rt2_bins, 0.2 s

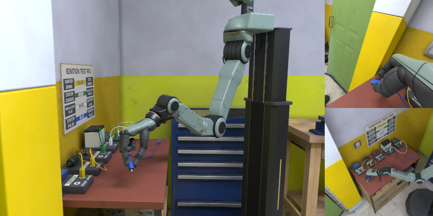R 712 326 106, 23 28 -93, 96 7 26, 2, tips 20 41 148, 22 70 150, 8 54 76, -13 52 67. Base. Camera 900 1191 413, -33 -94 -14, -94 33 0

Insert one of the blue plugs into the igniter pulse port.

0 145 122 132 103 121 141 255 129 132 126 129 125 126 128 128 128 128 128 128 128 128 128
